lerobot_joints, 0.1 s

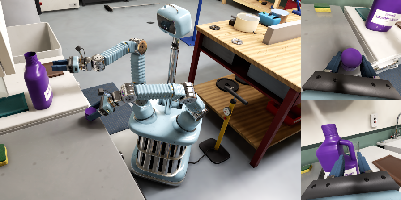R joints 34 -27 14 112 73 -41 96, 380 -578 176, 47 -88 0, -88 -47 0, 39. L joints -35 43 26 59 -14 43 162, 525 -310 44, 28 -77 -57, -94 -34 0, 57. Torso joints 247. Camera 1284 164 845, -76 -18 -63, -27 96 6
{"right_j1.pos": 34.2, "right_j2.pos": -26.8, "right_j3.pos": 13.8, "right_j4.pos": 111.6, "right_j5.pos": 72.5, "right_j6.pos": -40.7, "right_j7.pos": 96.3, "right_grip.pos": 42, "left_j1.pos": -35.1, "left_j2.pos": 43.3, "left_j3.pos": 26.0, "left_j4.pos": 59.4, "left_j5.pos": -13.8, "left_j6.pos": 43.0, "left_j7.pos": 161.6, "left_grip.pos": 60, "t1.pos": 246.6}

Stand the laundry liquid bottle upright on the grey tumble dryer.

{"right_j1.pos": 34.9, "right_j2.pos": -22.0, "right_j3.pos": 11.0, "right_j4.pos": 106.7, "right_j5.pos": 69.4, "right_j6.pos": -37.9, "right_j7.pos": 97.8, "right_grip.pos": 42, "left_j1.pos": -33.0, "left_j2.pos": 38.1, "left_j3.pos": 27.1, "left_j4.pos": 61.8, "left_j5.pos": -12.1, "left_j6.pos": 45.7, "left_j7.pos": 160.7, "left_grip.pos": 50, "t1.pos": 246.6}
